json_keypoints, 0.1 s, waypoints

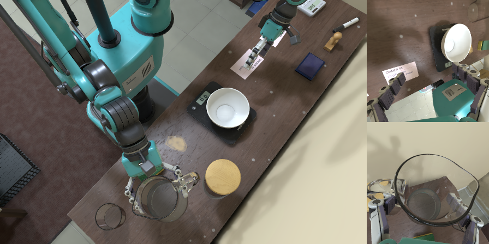R 553 -313 1035, 71 -31 -63, -47 -88 -10, 104. L 472 244 939, 0 -42 -91, 0 -91 42, 116. Camera 625 -315 1760, -22 26 -94, 76 65 0
{"right": {"points": [467.4, -276.0, 1110.7, 582.0, -258.4, 1041.5, 524.1, -367.0, 1028.7]}, "left": {"points": [472.5, 294.2, 1048.3, 472.1, 182.1, 968.0, 472.0, 305.3, 910.8]}}

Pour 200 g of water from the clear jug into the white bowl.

{"right": {"points": [412.3, -277.0, 1143.5, 521.2, -238.7, 1077.7, 487.0, -345.6, 1057.6]}, "left": {"points": [472.4, 294.6, 1048.4, 472.1, 182.5, 968.0, 472.0, 305.8, 910.9]}}
